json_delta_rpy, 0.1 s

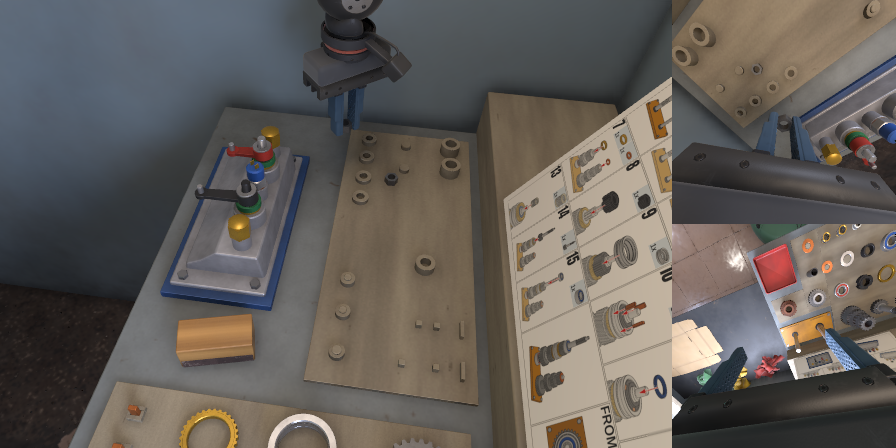R 633 -105 400, 0 0 -100, 0 100 0, 110. L 538 852 115, 1 0 -100, -69 -73 -1, 18. Base. Camera 673 251 601, -15 63 -76, 97 26 2

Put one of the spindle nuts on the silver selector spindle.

{"left": {"position": {"x": -16.3, "y": -13.3, "z": 9.9}, "rotation": {"roll": 0.2, "pitch": 0.0, "yaw": 3.5}, "grip": 0.00}}
